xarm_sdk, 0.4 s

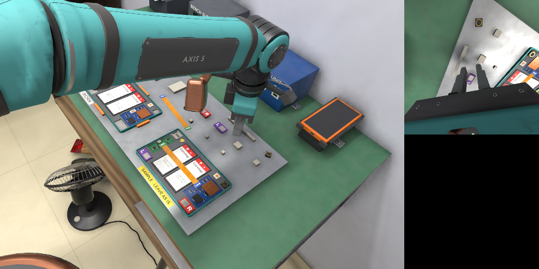R 706 210 49, 0 0 -100, -54 -84 0, 22. Camera 409 -185 561, 30 59 -75, 93 -37 8
arm.set_servo_cartesian([706.0, 210.4, 48.9, -179.9, 0.3, -33.0])
arm.set_gripper_position(166)

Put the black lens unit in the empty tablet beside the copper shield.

arm.set_servo_cartesian([755.7, 139.8, 44.2, -180.0, 0.1, -44.2])
